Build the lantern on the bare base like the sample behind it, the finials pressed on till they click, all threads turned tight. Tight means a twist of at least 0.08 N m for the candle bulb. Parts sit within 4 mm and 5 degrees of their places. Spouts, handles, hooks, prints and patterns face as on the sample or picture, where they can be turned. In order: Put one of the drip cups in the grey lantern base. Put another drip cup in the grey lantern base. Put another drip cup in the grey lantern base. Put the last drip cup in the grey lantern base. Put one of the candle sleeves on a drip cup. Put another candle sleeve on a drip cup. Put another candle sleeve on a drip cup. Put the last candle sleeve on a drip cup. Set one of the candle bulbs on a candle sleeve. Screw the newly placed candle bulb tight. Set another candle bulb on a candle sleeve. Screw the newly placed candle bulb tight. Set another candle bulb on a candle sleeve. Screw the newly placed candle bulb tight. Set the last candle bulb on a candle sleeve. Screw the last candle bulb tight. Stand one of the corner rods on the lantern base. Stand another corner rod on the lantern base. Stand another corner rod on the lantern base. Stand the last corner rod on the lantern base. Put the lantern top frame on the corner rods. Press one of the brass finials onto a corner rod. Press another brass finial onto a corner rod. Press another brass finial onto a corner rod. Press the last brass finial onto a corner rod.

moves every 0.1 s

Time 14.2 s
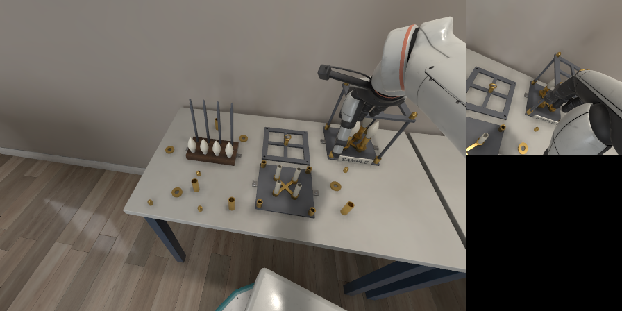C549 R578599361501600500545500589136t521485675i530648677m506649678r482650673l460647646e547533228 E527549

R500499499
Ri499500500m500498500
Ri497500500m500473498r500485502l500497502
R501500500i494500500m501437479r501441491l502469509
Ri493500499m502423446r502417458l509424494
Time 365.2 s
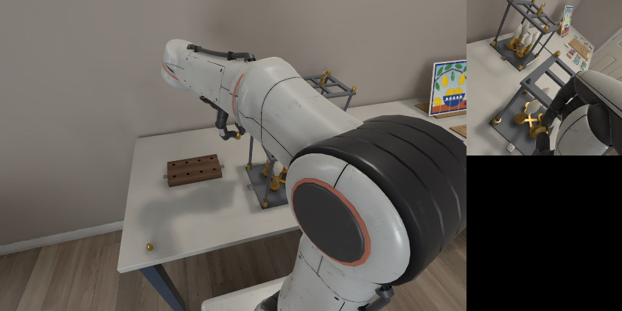C542 R510603391504600502591496541003t524548654i526580657m509564589r485561580l469559573e529533280 E486543

R530481553
R529485550
R524492540
R517498528
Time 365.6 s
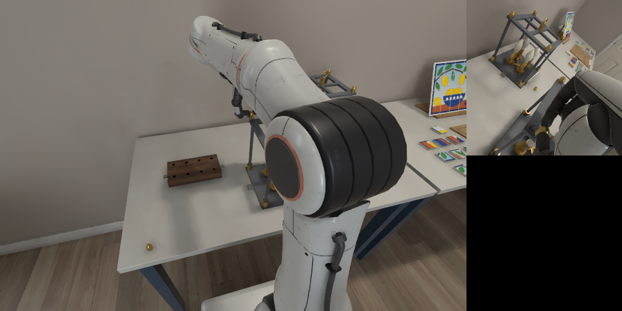C542 R520598410504600502591496541003t524548654i526580657m509564589r485561580l469559573e526536293 E486543

R509499515
hold
hold
hold
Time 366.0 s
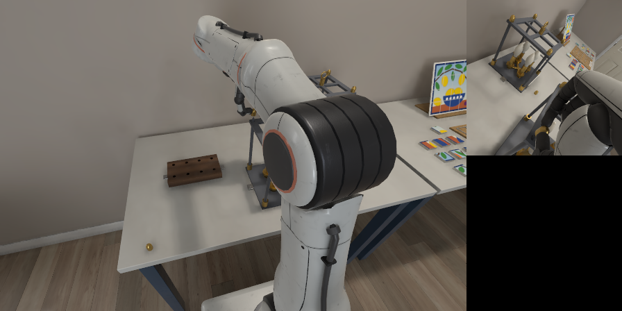C542 R522598413504600503591495541003t524548654i526580657m509564589r485561580l469559573e525536295 E486543

hold
hold
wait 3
R501502498500500499500
R502505498
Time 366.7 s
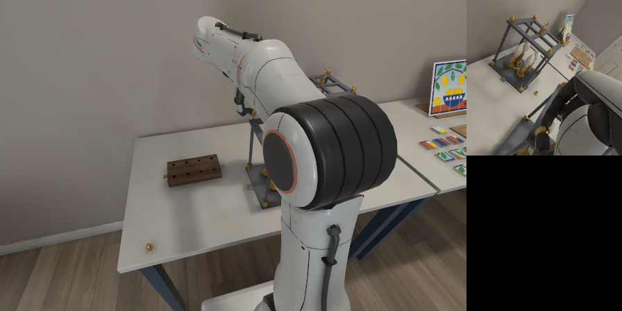C542 R522599413505600503591494541003t524548654i526580657m509564589r485561580l469559573e525536295 E486543

R502504498
R502502499
R501503499
R500506499
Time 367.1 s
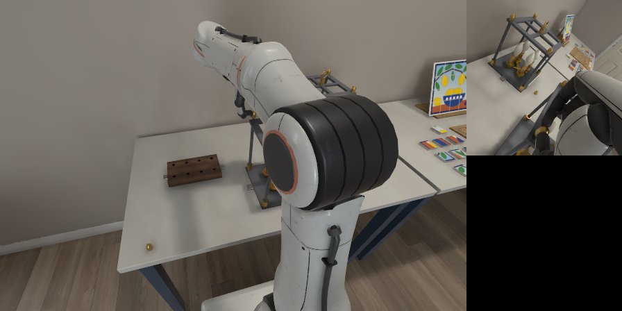C542 R522601413505600503591494541003t524548654i526580657m509564589r485561580l469559573e525536295 E486543

R500508499
R501510499
R501507499
hold
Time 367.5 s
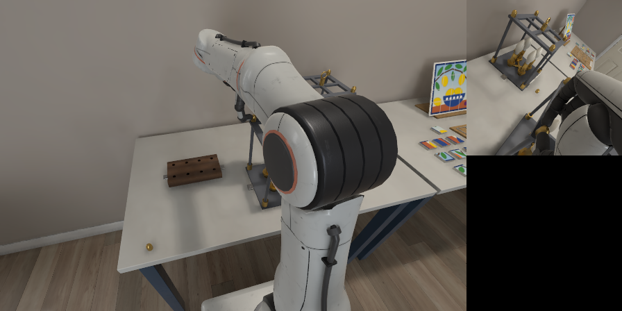C542 R522604413506600504591493541003t524548654i526581657m509564589r485561580l469559573e525536295 E486543

hold
Rt502511495i502489494m500500501
Rt503519491i504482490m500499502r500500501l501499501
R500502500t504525487i505477485
R500503500i505476485
R500506499t504526487m500501499r500501499l500501499
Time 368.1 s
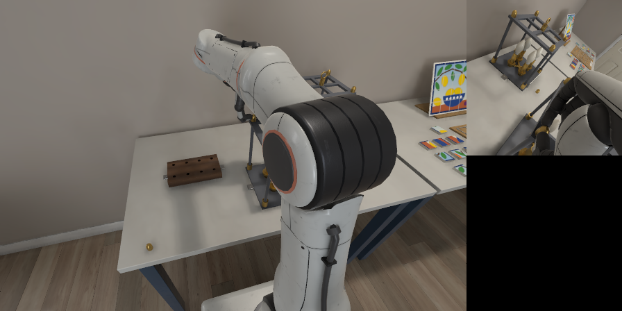C542 R522604413505600504591493541002t524549654i526580656m509563590r486560581l469559573e525536295 E486543

R501509499
R501512499
R500515499
R500517499
